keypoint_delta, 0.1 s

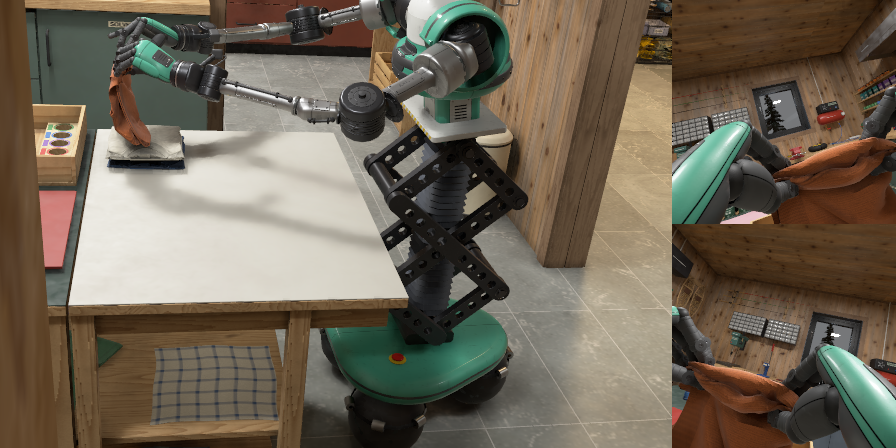R -434 619 2000, -57 49 -66, -57 -81 -11, 6, tips 15 30 125, 22 51 126, 3 50 126, -13 47 122, -28 88 110. L -416 616 1888, -77 48 41, 57 82 11, 2, tips 14 -34 125, 20 -51 126, 4 -51 126, -13 -47 122, -28 -49 109. Base. Camera 855, 4 46 89, 100 -9 0

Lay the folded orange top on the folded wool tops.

R485505497496496499502506500t505537484i497480490m502489494r500500500l500500500 L484506498498497499503504499t505463483i499521490m501510495r500500500l500499500 B500500500
